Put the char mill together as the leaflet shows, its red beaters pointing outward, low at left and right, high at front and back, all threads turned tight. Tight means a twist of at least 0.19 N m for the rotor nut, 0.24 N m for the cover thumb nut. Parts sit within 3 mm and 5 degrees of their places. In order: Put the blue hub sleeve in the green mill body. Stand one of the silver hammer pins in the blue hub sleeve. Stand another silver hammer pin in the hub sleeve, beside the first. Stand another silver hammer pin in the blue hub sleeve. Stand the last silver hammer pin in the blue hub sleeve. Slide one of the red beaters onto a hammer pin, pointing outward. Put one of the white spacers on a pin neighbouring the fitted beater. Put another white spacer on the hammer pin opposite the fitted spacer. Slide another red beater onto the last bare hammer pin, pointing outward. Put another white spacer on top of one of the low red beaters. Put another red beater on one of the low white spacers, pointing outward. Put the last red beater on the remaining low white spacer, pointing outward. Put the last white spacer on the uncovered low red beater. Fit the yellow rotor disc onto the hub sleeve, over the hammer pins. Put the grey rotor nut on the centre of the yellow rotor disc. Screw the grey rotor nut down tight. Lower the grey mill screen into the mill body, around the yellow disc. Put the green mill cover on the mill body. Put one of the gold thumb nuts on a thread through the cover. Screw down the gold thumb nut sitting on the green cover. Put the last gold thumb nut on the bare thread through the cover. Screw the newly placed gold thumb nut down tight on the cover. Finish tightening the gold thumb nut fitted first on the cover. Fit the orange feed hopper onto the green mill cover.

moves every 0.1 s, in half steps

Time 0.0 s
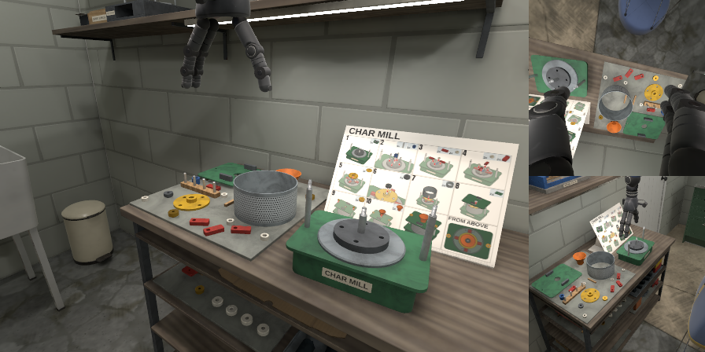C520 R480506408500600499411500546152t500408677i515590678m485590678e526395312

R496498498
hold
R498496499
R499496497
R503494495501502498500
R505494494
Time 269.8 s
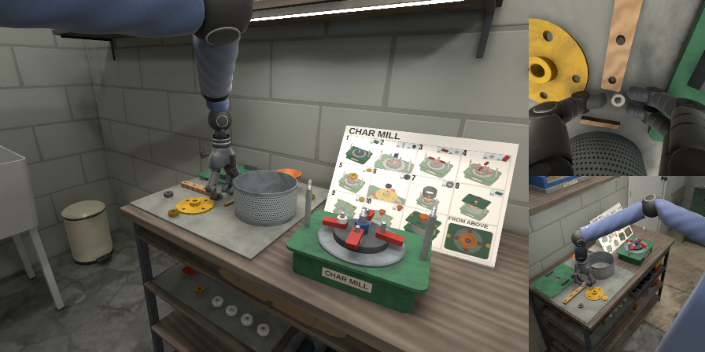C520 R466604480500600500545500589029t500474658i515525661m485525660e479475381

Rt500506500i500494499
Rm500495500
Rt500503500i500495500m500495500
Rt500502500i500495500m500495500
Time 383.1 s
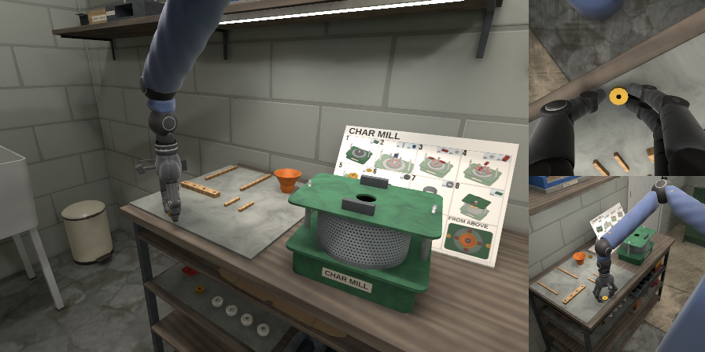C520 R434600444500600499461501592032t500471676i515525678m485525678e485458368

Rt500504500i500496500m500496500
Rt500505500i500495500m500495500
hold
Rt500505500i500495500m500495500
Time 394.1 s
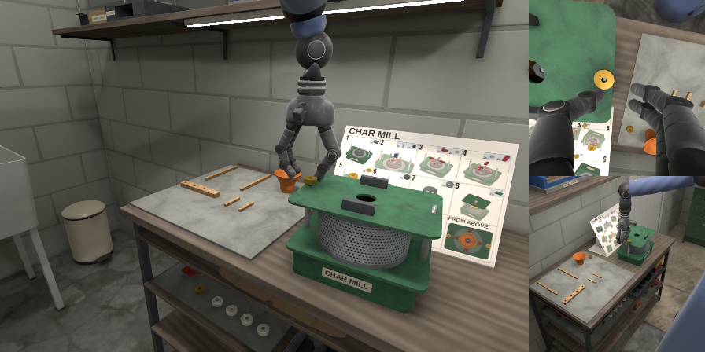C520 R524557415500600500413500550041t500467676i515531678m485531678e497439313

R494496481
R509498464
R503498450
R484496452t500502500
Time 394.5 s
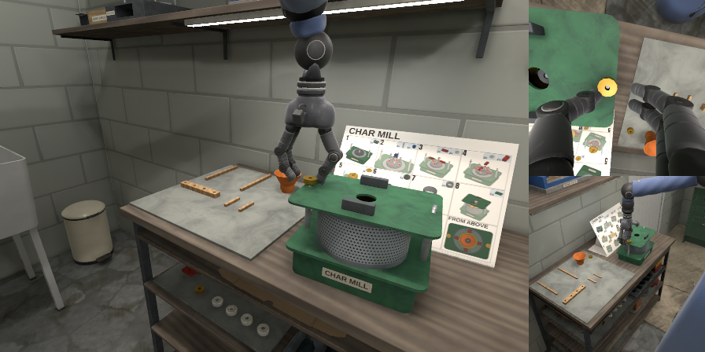C520 R525557409500600500413500549045t500464677i515531678m485531678e497440307

R467496463
R456498480t500505500
R453498496t500506499e499500493
R472498497t500507499
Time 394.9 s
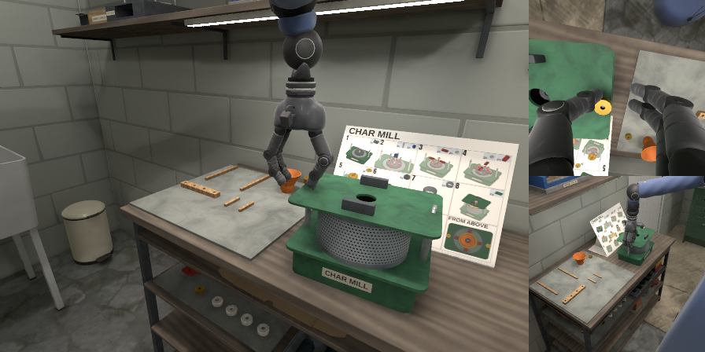C520 R517557403500600500413500550044t500465677i515531678m485531678e497440301

R505496485
R535494488t500504499
R553496511t500499500
R547496541t500498500
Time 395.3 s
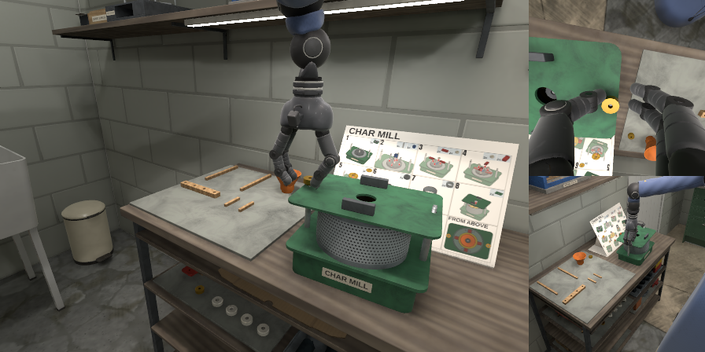C520 R523557403500600500413500550039t500470676i515531678m485531678e497440302

R522496564t500497500
R492498561e498500562
R467498539
R469496509
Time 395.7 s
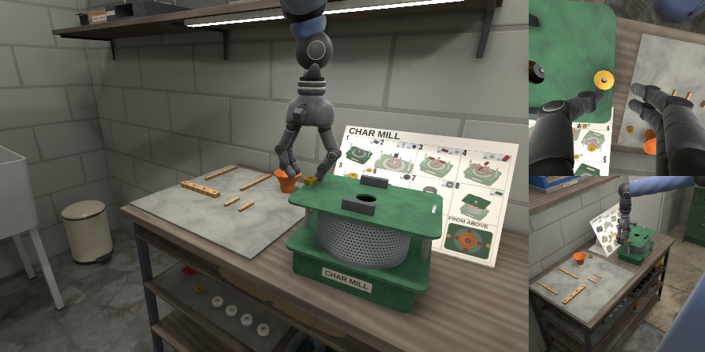C520 R524557415500600500413500550042t500467676i515531678m485531678e497440313

R494496481
R509498464
R503498450
R484498452t500502500
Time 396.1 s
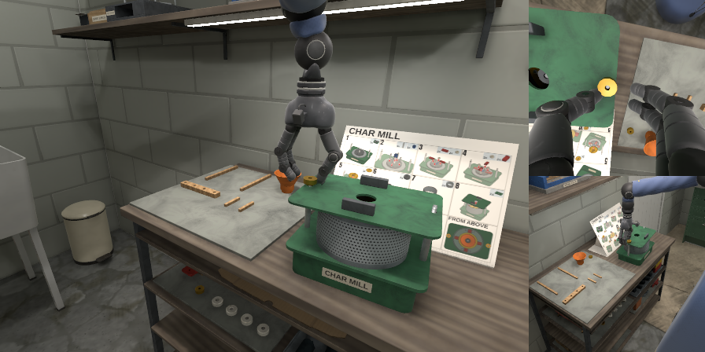C520 R525557409500600500413500549045t500463677i515531678m485531678e497440307

R467496463t500504500
R456496480t500505500e500500482
R454498497t500506499
R471498499t500506499
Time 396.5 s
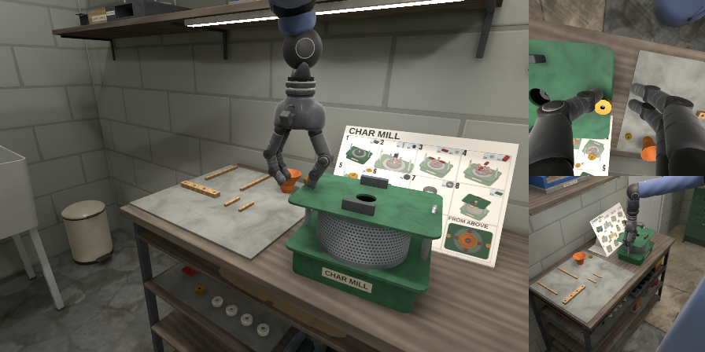C520 R517557403501600500413500550044t500465677i515531678m485531678e497439301

R505496485t500506499
R538496486
R556502508t500499500
R547504521
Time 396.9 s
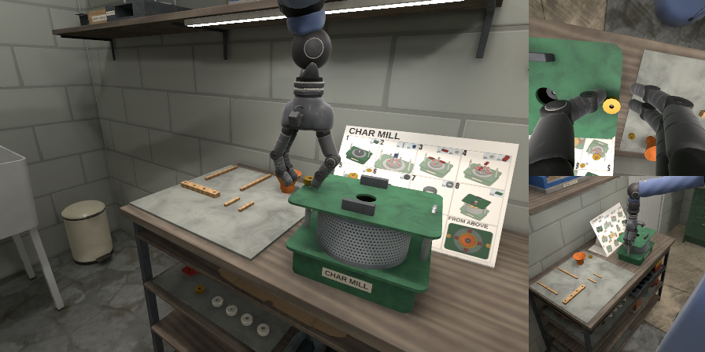C520 R524557403500600500413500550039t500470676i515531678m485531678e497440302

R521500517t500497500
hold
R496496498
hold
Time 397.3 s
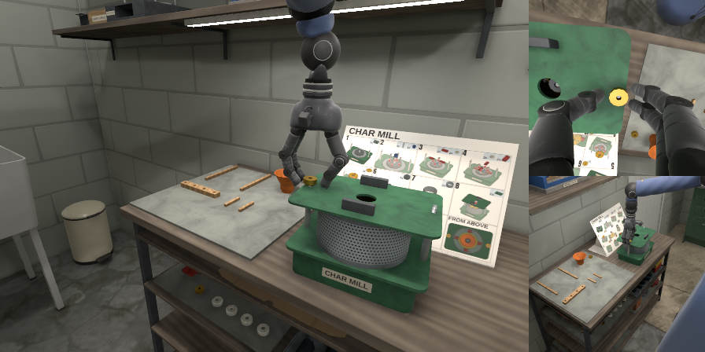C520 R527558405500600500413500550042t500467676i515531678m485531678e497441304

hold
hold
hold
hold
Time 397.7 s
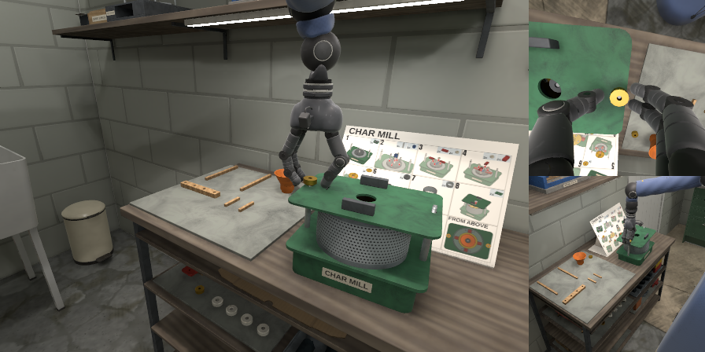C520 R527558405500600500413500550042t500467676i515531678m485531678e497441304

hold
hold
R496494500
hold
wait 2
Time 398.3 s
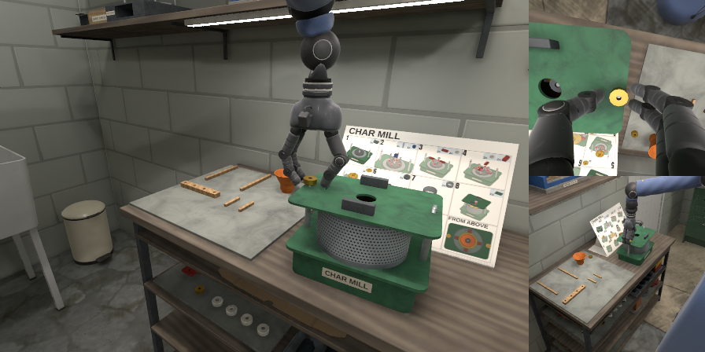C520 R527557405500600500413500550042t500467676i515531678m485531678e497441304

R497494532e499498538
R494490562e497496564
R476492557e498500553
R463498529e500504522
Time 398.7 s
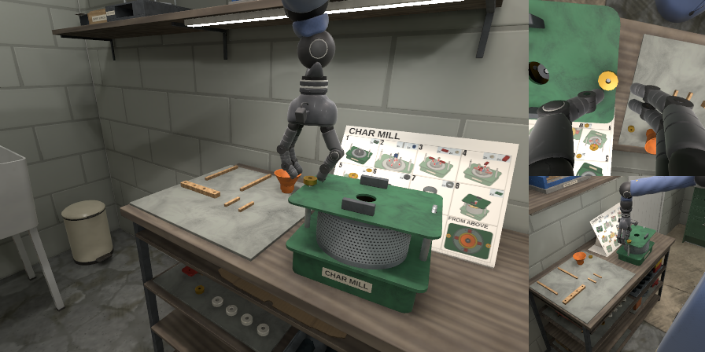C520 R525557414500600500413500550042t500467676i515531678m485531678e497440313

R480498495
R504496470
R506498456
R495498448t500501500
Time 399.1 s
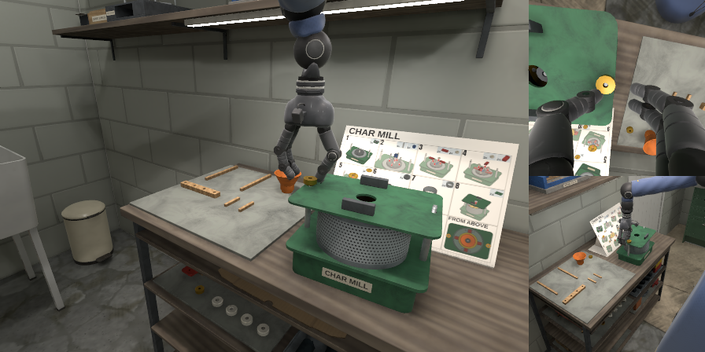C520 R525557410500600500413500549045t500464677i515531678m485531678e497440309

R475496456t500504500
R461496471t500505499
R455498491t500505499
R460498500t500506499
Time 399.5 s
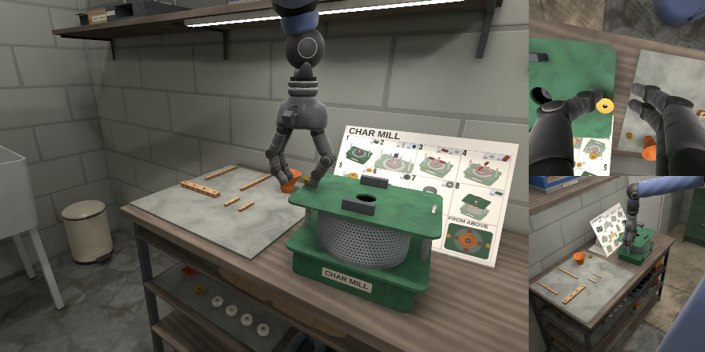C520 R518557403501600500413500550045t500464677i515531678m485531678e497440301

R488496492t500506499e499500493
R522494482e499500488
R546494498t500499500e502504510
R552496526e503506544
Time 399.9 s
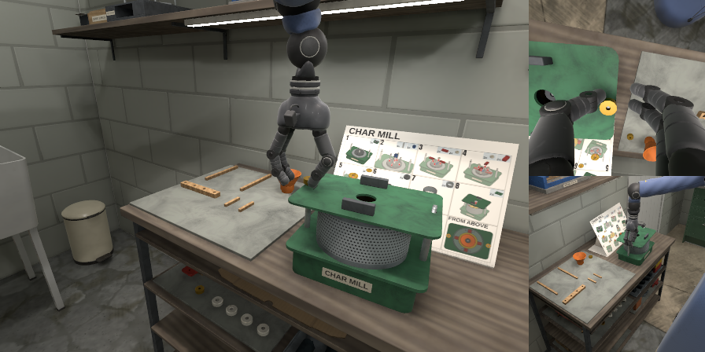C520 R522556402500600500413500550039t500470676i515531678m485531678e497439300

R534498553t500497500e501504565
R510498565
R479496552
R462498526
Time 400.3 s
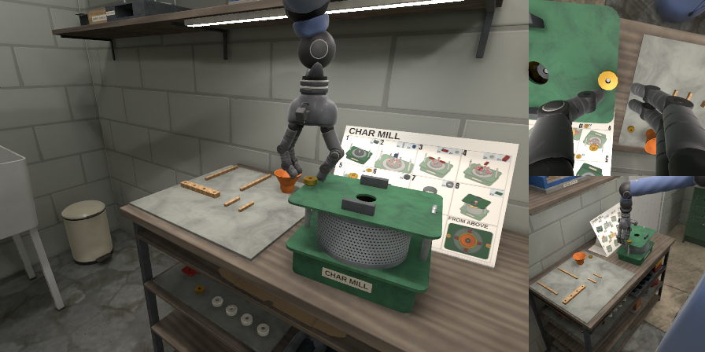C520 R525557414499600500413500550042t500467676i515531678m485531678e497440313

R480498495
R505496471t500501500
R506498456
R494498450t500502500
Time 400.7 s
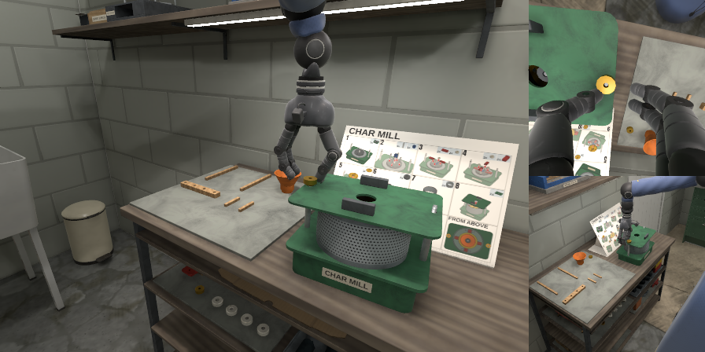C520 R525557410500600500413500549045t500464677i515531678m485531678e497440308

R474498458t500504500
R461496471t500505499
R454496488t500506499e500500487
R460498500t500507499e499498497
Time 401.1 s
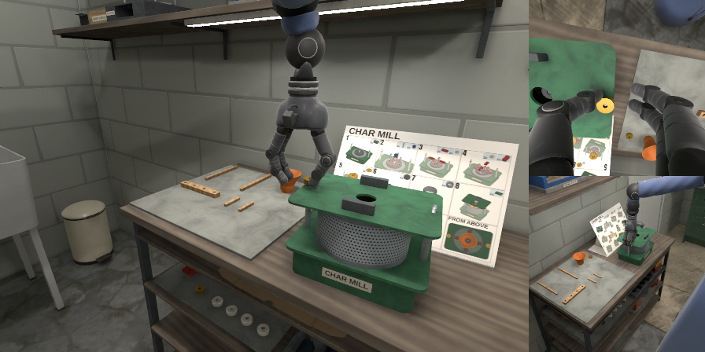C520 R518557403500600500413500550044t500465677i515531678m485531678e497440301

R488496492
R522494482t500504499
R547494496t500500499
R552498526t500498500
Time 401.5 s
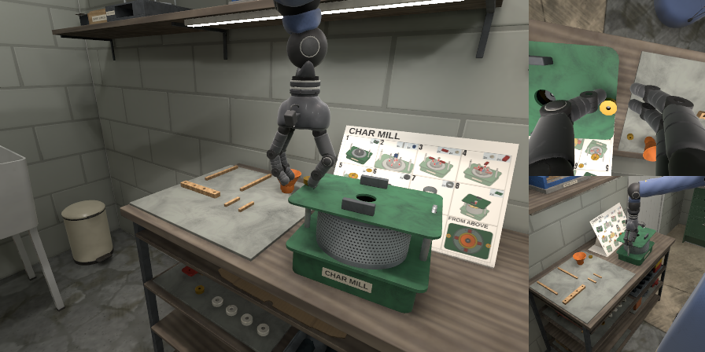C520 R522556402500600500413500550039t500470676i515531678m485531678e497440300

R533498555t500497501
R509498567e498498571
R479496552e497496550
R462496526
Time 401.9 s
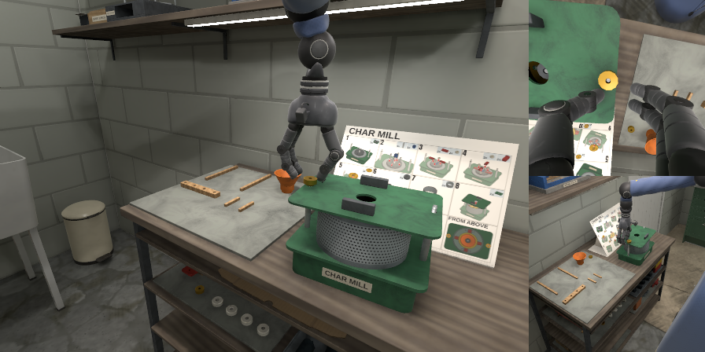C520 R525557414499600500413500550041t500467677i515531678m485531678e497439313

R479498494
R505498471
R507498454
R494498450t500501499
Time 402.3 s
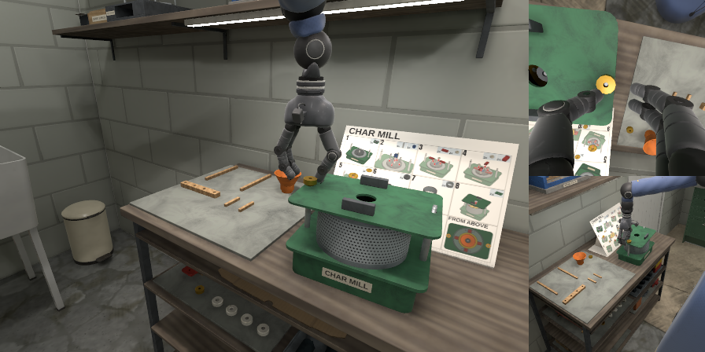C520 R525557410500600500413500549045t500464677i515531678m485531678e497440308

R474498458
R461496471t500504499
R454496488t500505499
R458498499t500506499
